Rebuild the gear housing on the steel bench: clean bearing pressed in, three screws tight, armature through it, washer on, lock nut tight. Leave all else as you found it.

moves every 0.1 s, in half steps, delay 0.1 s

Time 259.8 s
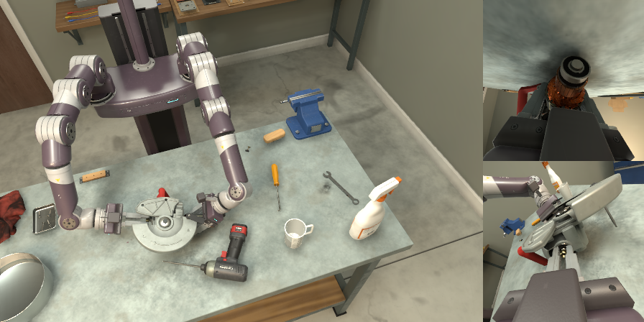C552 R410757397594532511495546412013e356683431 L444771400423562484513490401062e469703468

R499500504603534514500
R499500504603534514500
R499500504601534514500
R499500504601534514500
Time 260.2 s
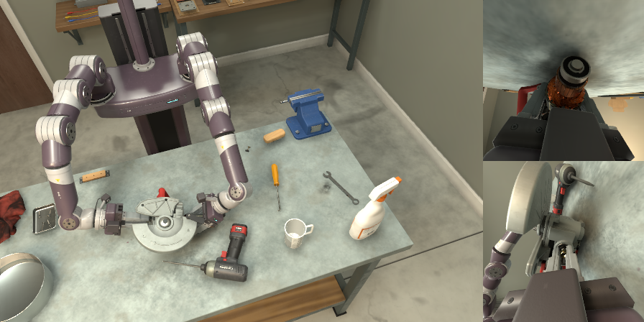C552 R410757397594532511472592473013e356683431 L444771400423562484513490401062e469703468

R499500504601534514500
R499498504601534514500
R499498504595532513500
R499498504557520508500
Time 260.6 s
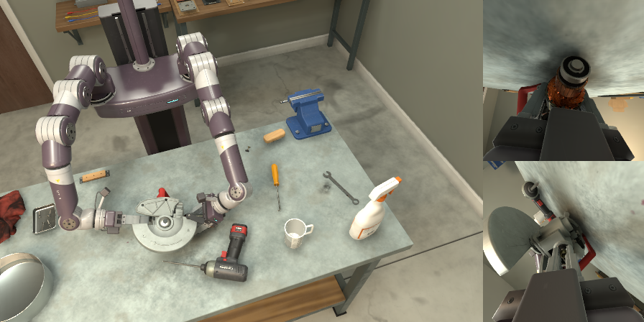C552 R410757397594532511468574559013e356683431 L444771400423562484513490401062e469703468

R499498504520508504511
hold
hold
hold
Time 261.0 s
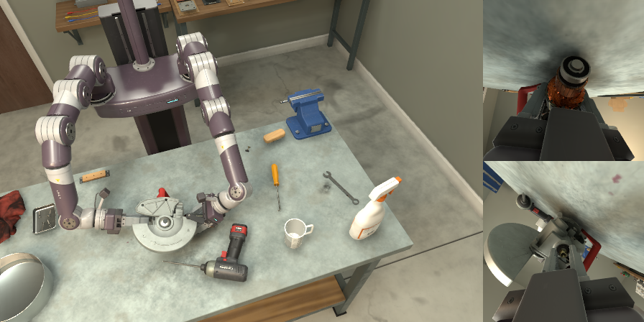C552 R410758397594532511469568566024e356683431 L444771400423562484513490401062e469703468

hold
hold
R502498502458486496500
R502498502416470491500
R500498502402466489500
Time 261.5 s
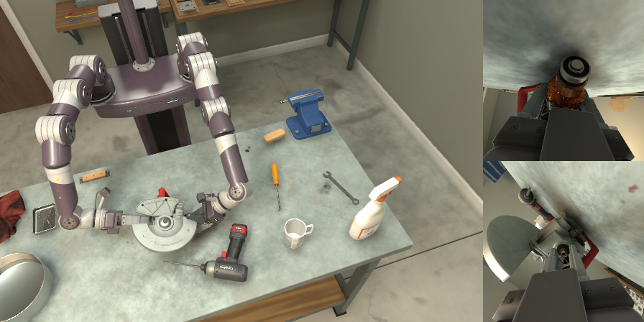C552 R410758397594533511466581547024e356682431 L444771400423562484513490401062e469703468

R500498502401466486500
R500498502399466486500
R499498504399466488500
R499496504401468488500
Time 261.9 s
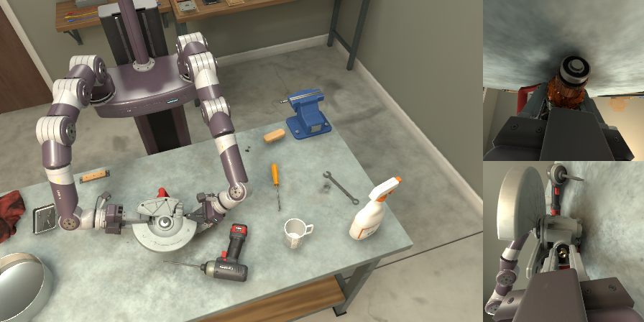C552 R410758397594532511473591469024e356683431 L444771400423562484513490401062e469703468

R502498502401466488500
R502498502402466489500
R500498502402468489500
R499498504401468488500
